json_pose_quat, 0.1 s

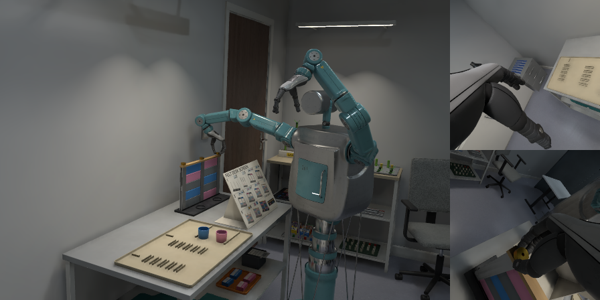R 255 -673 281, 0 0 -100, -78 62 0, 19, tips 13 30 124, 22 63 125, 4 65 125. L 478 183 624, 0 0 -100, -100 0 0, 96, tips 15 12 123, 21 -106 124, 4 -106 125. Base. Camera 1537 1370 750, -54 -82 -18, -84 54 4
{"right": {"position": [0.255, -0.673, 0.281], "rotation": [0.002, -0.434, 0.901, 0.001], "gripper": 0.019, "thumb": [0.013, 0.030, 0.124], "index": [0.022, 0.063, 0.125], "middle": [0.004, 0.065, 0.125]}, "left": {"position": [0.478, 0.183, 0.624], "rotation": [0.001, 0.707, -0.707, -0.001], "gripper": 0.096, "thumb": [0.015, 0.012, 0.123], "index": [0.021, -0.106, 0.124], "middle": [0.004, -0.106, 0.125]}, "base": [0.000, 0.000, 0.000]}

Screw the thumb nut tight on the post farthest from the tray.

{"right": {"position": [0.255, -0.673, 0.282], "rotation": [0.001, -0.446, 0.895, -0.004], "thumb": [0.013, 0.029, 0.124], "index": [0.022, 0.064, 0.125], "middle": [0.004, 0.066, 0.125]}, "left": {"position": [0.478, 0.184, 0.624]}}
